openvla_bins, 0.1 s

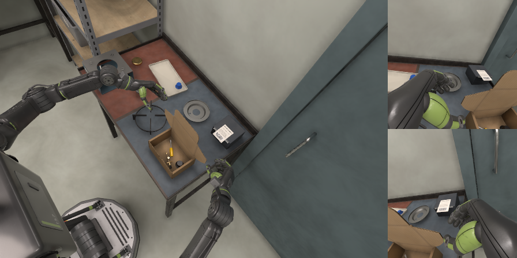R 75 141 881, -48 -33 81, 85 -40 33, 24, tips 15 28 124, 21 66 125, 4 68 125, -12 68 122, -28 70 109. L -160 -114 982, 46 80 37, -70 59 -39, 62, tips 15 -9 125, 21 -87 126, 4 -86 126, -13 -88 122, -28 -89 109. Base. Camera 997, 13 -48 -87

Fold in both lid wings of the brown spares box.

128 128 128 128 128 128 68 128 125 129 128 130 128 128 128 128 128 128 128 128 128 128 132 130 130 126 128 127 115 128 126 128 128 131 128 128 131 128 128 132 128 128 129 128 128 128 128
